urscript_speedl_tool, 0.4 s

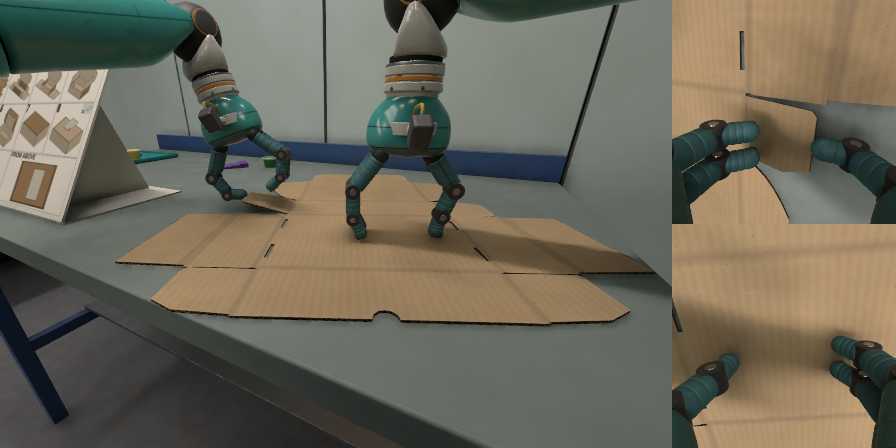R 78 133 323, -1 100 0, -100 -1 5, 76, tips 0 -47 145, 12 47 146, -12 47 146. L -123 125 437, 31 95 -6, -95 31 2, 38, tips 0 29 130, 12 -26 130, -12 -26 131. Base. Head 4 22. Camera 151, 0 38 93, 100 0 0

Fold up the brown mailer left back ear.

speedl(in_tool([0.000, 0.000, 0.000, 0.00, 0.00, 0.00]), a=5) # right
rq_move(96) # right
set_thumb([0.000, 0.000, 0.000]) # right
set_index([0.000, 0.000, 0.000]) # right
set_middle([0.000, 0.000, 0.000]) # right
speedl(in_tool([0.003, -0.052, -0.053, 0.36, 0.00, 0.00]), a=5) # left
rq_move(184) # left
set_thumb([0.000, -0.005, -0.002]) # left
set_index([0.000, 0.000, 0.000]) # left
set_middle([0.000, 0.000, 0.000]) # left
set_base([0.000, 0.000, 0.000])
set_head([0.00, 0.00])
